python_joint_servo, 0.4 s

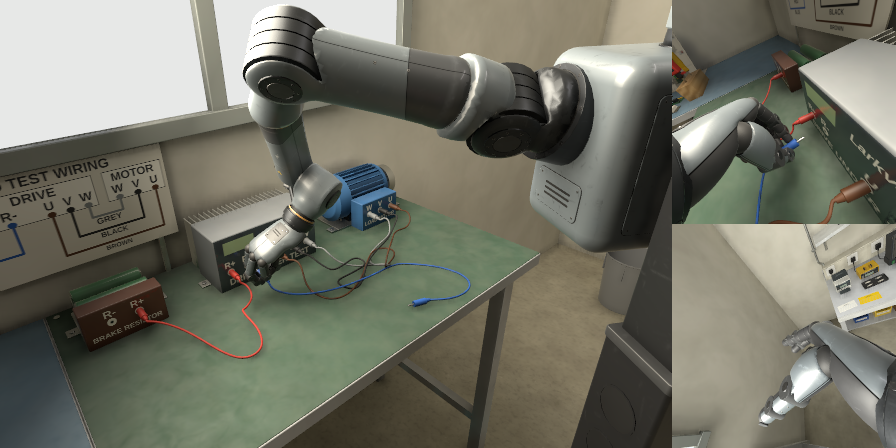R joints 6 86 51 122 -100 92 -56, 450 -306 566, 76 52 -39, 42 -85 -32, 96, tips 17 -13 122, 29 106 123, 6 107 125, -18 107 121. L joints 37 111 -79 112 -123 67 -20, 316 576 58, 26 14 -96, 52 -85 1, 7, tips 17 -36 123, 25 -60 125, 6 -59 124, -14 -43 57. Torso joints 675. Base. Camera -474 517 566, 88 -11 -46, -14 -99 -3
right.servo_j([0.101, 1.505, 0.891, 2.122, -1.738, 1.603, -0.979])
right.gripper.move(0.096)
right.move_thumb(0.017, -0.013, 0.122)
right.move_index(0.029, 0.106, 0.123)
right.move_middle(0.006, 0.107, 0.125)
right.move_ring(-0.018, 0.107, 0.121)
left.servo_j([0.652, 1.936, -1.376, 1.949, -2.154, 1.167, -0.356])
left.gripper.move(0.007)
left.move_thumb(0.017, -0.036, 0.123)
left.move_index(0.025, -0.060, 0.125)
left.move_middle(0.006, -0.059, 0.124)
left.move_ring(-0.014, -0.043, 0.057)
torso.move(0.675)
base.move(0.000, 0.000, 0.000)

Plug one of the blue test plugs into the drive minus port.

right.servo_j([0.101, 1.503, 0.892, 2.123, -1.738, 1.603, -0.979])
left.servo_j([0.681, 1.865, -1.352, 1.780, -2.004, 1.222, -0.639])
left.gripper.move(0.000)
left.move_thumb(0.018, -0.045, 0.121)
left.move_index(0.025, -0.055, 0.124)
left.move_middle(0.006, -0.054, 0.122)
left.move_ring(-0.013, -0.043, 0.057)
